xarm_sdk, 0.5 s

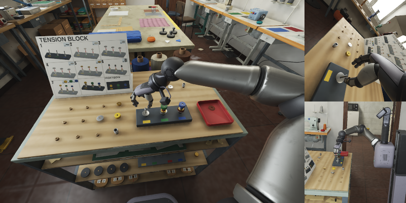R 454 -10 106, 1 2 -100, 37 93 2, 40, tips 13 13 105, 20 66 106, 6 65 105, -9 33 55. Base. Head -7 47. Camera 130 -12 471, 68 -8 -73, -12 -99 0
arm.set_servo_cartesian([454.1, -10.2, 106.1, 178.6, 0.2, 158.5])
arm.set_gripper_position(422)
arm.move_thumb(12.6, 13.1, 104.6)
arm.move_index(20.0, 66.0, 105.8)
arm.move_middle(5.6, 65.4, 105.2)
arm.move_ring(-8.7, 33.4, 55.0)
base.move(0.0, 0.0, 0.0)
head.move(-6.8, 46.9)

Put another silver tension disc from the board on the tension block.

arm.set_servo_cartesian([464.7, 102.5, 86.8, 178.9, 0.1, 161.6])
arm.move_thumb(13.0, 13.5, 104.6)
arm.move_index(20.0, 66.1, 105.8)
arm.move_middle(5.5, 65.1, 105.1)
arm.move_ring(-8.7, 33.3, 55.1)
base.move(0.1, 0.0, 0.0)
